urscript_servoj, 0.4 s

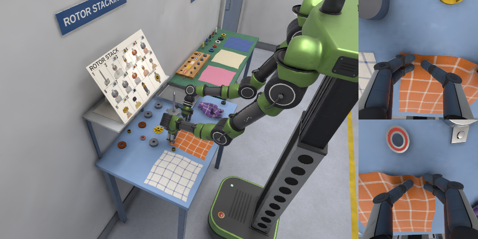R joints -7 19 59 41 -76 88, 565 -88 17, 0 0 -100, 0 -100 0, 19, tips 0 -19 145, 12 18 146, -12 18 146. L joints -9 22 55 41 -74 88, 574 75 15, 0 0 -100, 0 -100 0, 11, tips 0 14 143, 12 -14 144, -12 -15 145. Torso joints 748. Base. Camera 136 958 1153, 30 -65 -70, -90 -43 2
servoj([-0.1265, 0.3337, 1.0312, 0.7174, -1.3301, 1.5290]) # right
rq_move(216) # right
set_thumb([0.000, -0.019, 0.145]) # right
set_index([0.012, 0.018, 0.146]) # right
set_middle([-0.012, 0.018, 0.146]) # right
servoj([-0.1514, 0.3785, 0.9592, 0.7230, -1.2959, 1.5294]) # left
rq_move(232) # left
set_thumb([0.000, 0.014, 0.143]) # left
set_index([0.012, -0.014, 0.144]) # left
set_middle([-0.012, -0.015, 0.145]) # left
set_torso([0.748])
set_base([0.000, 0.000, 0.0000])

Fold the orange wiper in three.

servoj([-0.1345, 0.3391, 1.0143, 0.7195, -1.3184, 1.5294]) # right
rq_move(255) # right
set_thumb([0.000, 0.000, 0.137]) # right
set_index([0.012, 0.004, 0.142]) # right
set_middle([-0.012, 0.004, 0.142]) # right
servoj([-0.1589, 0.3880, 0.9385, 0.7247, -1.2839, 1.5288]) # left
rq_move(238) # left
set_thumb([0.000, 0.009, 0.142]) # left
set_index([0.012, -0.011, 0.145]) # left
set_middle([-0.012, -0.011, 0.145]) # left
set_base([0.000, 0.000, 0.0001])
